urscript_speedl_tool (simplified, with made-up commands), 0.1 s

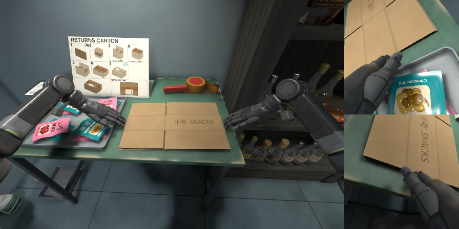R 328 484 407, 21 97 -9, -90 23 37, 25, tips 55 104 74, 24 139 101, 3 149 107, -18 145 97, -40 124 85. L -315 495 435, -16 99 -3, -97 -17 -18, 27, tips 56 -104 74, 27 -144 97, 4 -149 106, -18 -145 97, -40 -122 85. Base. Head -2 34. Camera 1264, 0 69 72, 100 0 0

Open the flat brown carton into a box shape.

right: speedl(in_tool([0.003, -0.014, -0.073, -0.12, -0.06, 0.02]), a=5)
right: rq_move(177)
right: set_thumb([0.000, 0.000, 0.000])
right: set_index([0.011, 0.005, 0.001])
right: set_middle([0.010, 0.003, -0.002])
right: set_ring([0.000, 0.000, 0.000])
right: set_little([0.000, 0.000, 0.000])
left: speedl(in_tool([0.000, -0.004, -0.002, 0.03, 0.00, -0.02]), a=5)
left: rq_move(179)
left: set_thumb([0.000, 0.000, 0.000])
left: set_index([0.000, 0.000, 0.000])
left: set_middle([0.000, 0.000, 0.000])
left: set_ring([0.000, 0.000, 0.000])
left: set_little([0.000, 0.000, 0.000])
set_base([0.000, 0.000, 0.00])
set_head([0.00, 0.00])
